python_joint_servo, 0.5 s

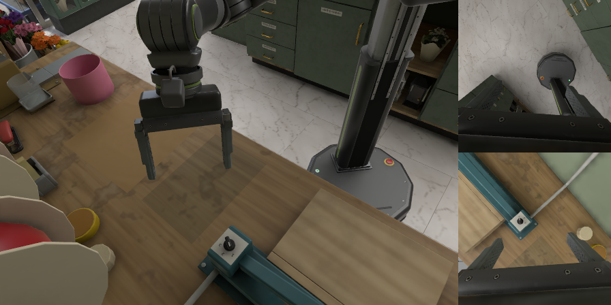R joints 27 74 72 68 -88 -20, 534 -652 310, 37 -7 -93, 12 -98 13, 110. L joints 0 144 139 -48 52 -146, 311 318 389, 0 0 -100, 0 -100 0, 110. Torso joints 881. Camera 829 -567 681, -64 -4 -77, 7 99 -11
right.servo_j([0.472, 1.283, 1.258, 1.184, -1.534, -0.347])
right.gripper.move(0.110)
left.servo_j([-0.008, 2.519, 2.419, -0.832, 0.908, -2.556])
left.gripper.move(0.110)
torso.move(0.881)

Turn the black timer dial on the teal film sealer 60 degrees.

right.servo_j([0.606, 1.024, 1.039, 0.918, -1.627, -0.546])
left.servo_j([-0.005, 2.519, 2.422, -0.832, 0.908, -2.554])
